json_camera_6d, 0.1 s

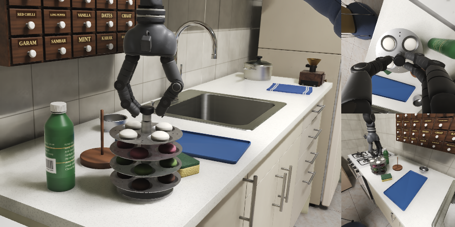R -48 -15 853, -4 97 25, -99 -6 10, 31, tips 0 -27 176, 15 27 178, -15 27 178. Camera 1307, 4 -97 -25
{"arm": {"position": [-0.048, -0.015, 0.853], "rotation": [-0.112, 0.241, -0.964, -0.993, -0.063, 0.100], "gripper": 0.031, "thumb": [0.000, -0.027, 0.176], "index": [0.015, 0.027, 0.178], "middle": [-0.015, 0.027, 0.178]}}

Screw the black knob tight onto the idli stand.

{"arm": {"position": [-0.048, -0.016, 0.853], "rotation": [0.036, 0.247, -0.968, -0.999, -0.025, -0.043], "gripper": 0.033, "thumb": [0.000, -0.028, 0.176], "index": [0.015, 0.027, 0.178], "middle": [-0.015, 0.027, 0.178]}}
